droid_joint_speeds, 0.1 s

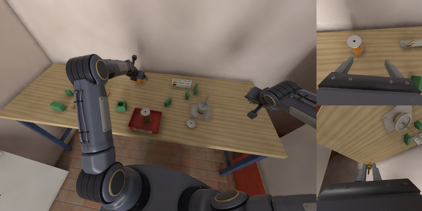R joints 54 19 59 106 -71 42 65, 535 -337 254, 59 -17 -79, 42 90 11, 16. L joints 4 46 -12 73 7 21 152, 704 308 139, 62 -7 -79, -11 -99 0, 95. Torso joints 536. Base. Camera 46 17 723, 60 14 -79, 23 -97 0

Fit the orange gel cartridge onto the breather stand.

[-0.01, 0.01, 0.00, -0.01, -0.01, 0.01, 0.00, 1.00, 0.04, 0.23, -0.13, -0.50, 0.05, 0.24, 0.12, 0.13, 0.000, 0.000, 0.000, 0.00]
